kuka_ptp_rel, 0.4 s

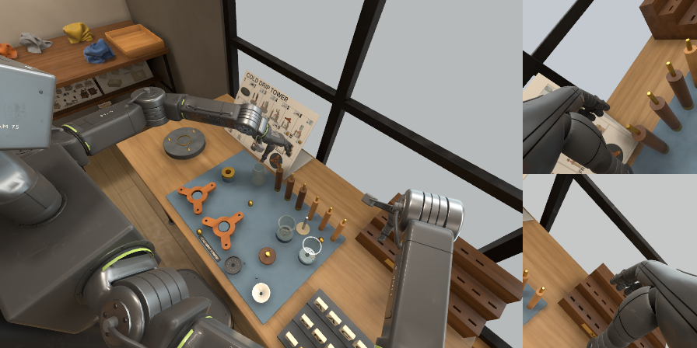R joints 130 80 -117 98 -93 66 -162, 520 -444 334, 0 0 -100, 100 0 0, 81, tips 13 -10 103, 18 89 104, 3 90 105, -11 90 102, -24 88 86. L joints 83 14 -85 79 59 -63 42, 602 -57 199, -2 0 -100, -88 47 2, 81, tips 13 10 103, 18 -89 104, 3 -90 105, -11 -90 102, -24 -88 86. Torso joints 750. Base. Camera 126 -377 820, 48 39 -78, 65 -76 3

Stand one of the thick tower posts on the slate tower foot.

L: PTP_REL {A1 -0.05, A2 -2.16, A3 -0.85, A4 -2.99, A5 0.17, A6 1.19, A7 -0.29}
